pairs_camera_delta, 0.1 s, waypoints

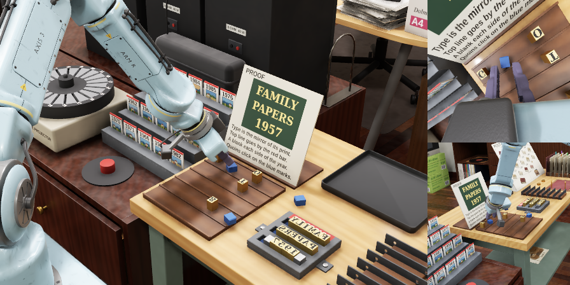R 21 23 1349, 55 59 59, 32 50 -80, 22. Base. Camera 769, -1 -85 -53

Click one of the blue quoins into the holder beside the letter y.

position x=+1 y=+12 z=+6 rotation rx=+0.1 ry=+0.2 rz=+0.8 | base forward=+0 left=+0 turn_left=+0.0
